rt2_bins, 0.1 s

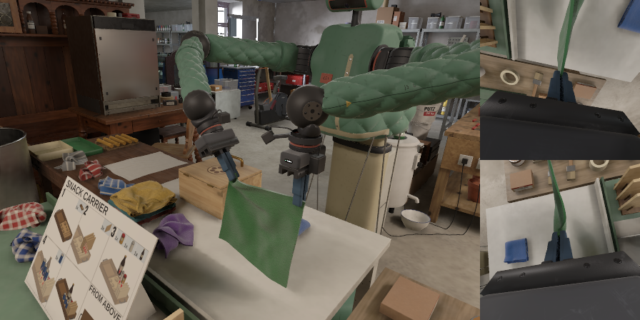R 840 189 286, -10 60 -79, 98 18 2, 3. L 810 390 287, 0 0 -100, -99 -14 0, 3. Camera 1326 798 616, -60 -72 -35, -77 64 2

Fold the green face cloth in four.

0 128 128 128 128 128 128 255 129 128 128 128 128 128 245
